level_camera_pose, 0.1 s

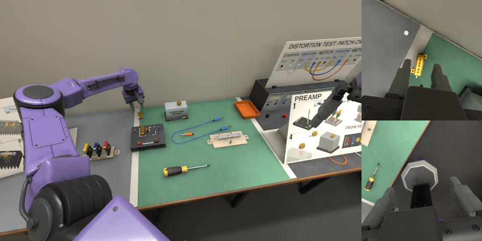R 337 238 202, 0 100 0, 81 0 -59, 94. L -238 555 646, -3 98 19, 89 -6 45, 38. Base. Head 36 46. Camera 623, 0 72 70, 100 0 0
R584559301500600500581500441094 L440639411497598519589494545038 B500500500 E500500

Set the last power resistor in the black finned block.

R584560301 L440640412497598519589494545038
